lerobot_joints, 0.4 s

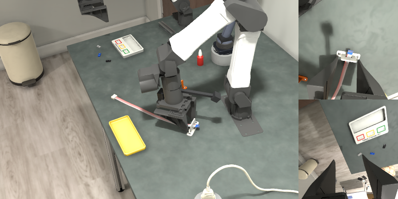R joints 1 25 75 80 91 0, 397 -295 117, -1 -2 -100, -2 100 -2, 75. L joints 7 -6 134 55 92 -33, 235 312 22, -5 5 -100, 64 76 0, 54. Camera 492 1200 950, -11 -74 -66, -97 23 -9
{"right_j1.pos": 1.4, "right_j2.pos": 24.8, "right_j3.pos": 75.2, "right_j4.pos": 80.3, "right_j5.pos": 91.4, "right_j6.pos": 0.3, "right_grip.pos": 100, "left_j1.pos": 6.6, "left_j2.pos": -5.7, "left_j3.pos": 134.0, "left_j4.pos": 55.0, "left_j5.pos": 92.5, "left_j6.pos": -33.4, "left_grip.pos": 72}

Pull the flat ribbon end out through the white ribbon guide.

{"right_j1.pos": 1.4, "right_j2.pos": 24.8, "right_j3.pos": 75.2, "right_j4.pos": 80.3, "right_j5.pos": 91.4, "right_j6.pos": 0.3, "right_grip.pos": 100, "left_j1.pos": 4.4, "left_j2.pos": -10.0, "left_j3.pos": 136.8, "left_j4.pos": 54.4, "left_j5.pos": 91.1, "left_j6.pos": -35.6, "left_grip.pos": 72}
